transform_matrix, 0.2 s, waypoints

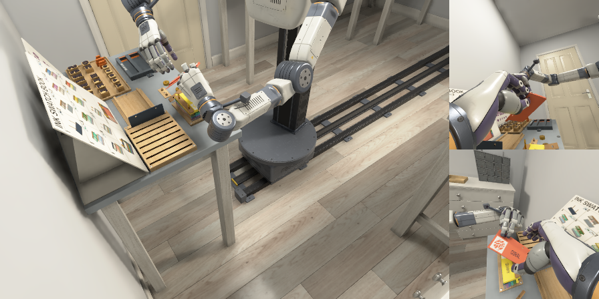R 598 -15 989, -21 45 -87, 72 67 18, 74, tips 15 2 125, 21 91 125, 4 92 125, -12 92 121, -27 92 108. L 580 57 974, -47 -86 -20, -24 34 -91, 0, tips 15 -41 124, 24 -52 125, 6 -52 125, -10 -43 56, -22 -42 51. Base. Camera 1072 717 1467, -46 -51 -72, -69 72 -6
right matrix: -0.661 0.722 -0.205 0.598 0.591 0.669 0.450 -0.015 0.462 0.176 -0.869 0.989; gripper: 0.074; thumb: 0.015 0.002 0.125; index: 0.021 0.091 0.125; middle: 0.004 0.092 0.125; ring: -0.012 0.092 0.121; little: -0.027 0.092 0.108
left matrix: -0.851 -0.244 -0.465 0.580 0.372 0.345 -0.862 0.057 0.371 -0.906 -0.202 0.974; gripper: 0.000; thumb: 0.015 -0.041 0.124; index: 0.024 -0.052 0.125; middle: 0.006 -0.052 0.125; ring: -0.010 -0.043 0.056; little: -0.022 -0.042 0.051
base: 0.000 0.000 0.000

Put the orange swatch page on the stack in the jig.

right matrix: -0.654 0.728 -0.204 0.597 0.567 0.651 0.506 -0.010 0.501 0.215 -0.838 0.980; thumb: 0.014 0.002 0.125; index: 0.021 0.092 0.125; middle: 0.004 0.091 0.125; little: -0.027 0.093 0.107
left matrix: -0.850 -0.244 -0.467 0.580 0.373 0.347 -0.860 0.057 0.372 -0.905 -0.204 0.973; thumb: 0.017 -0.055 0.118; index: 0.022 -0.045 0.122; middle: 0.005 -0.045 0.121; ring: -0.011 -0.044 0.055
